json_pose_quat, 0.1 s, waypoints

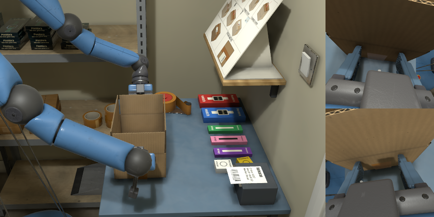R 542 -109 91, 0 76 -66, 100 0 0, 71. L 547 174 91, 1 -76 -65, -100 0 -1, 71. Base. Camera 569 -975 834, 5 85 -53, 100 -5 1
{"right": {"position": [0.542, -0.109, 0.091], "rotation": [0.295, -0.643, -0.644, -0.293], "gripper": 0.071}, "left": {"position": [0.547, 0.174, 0.091], "rotation": [0.291, 0.643, -0.643, 0.297], "gripper": 0.071}, "base": [0.000, 0.000, 0.000]}

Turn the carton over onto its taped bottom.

{"right": {"position": [0.542, -0.122, 0.099], "rotation": [0.299, -0.646, -0.639, -0.292], "gripper": 0.070}, "left": {"position": [0.545, 0.187, 0.098], "rotation": [0.299, 0.641, -0.643, 0.293], "gripper": 0.070}}
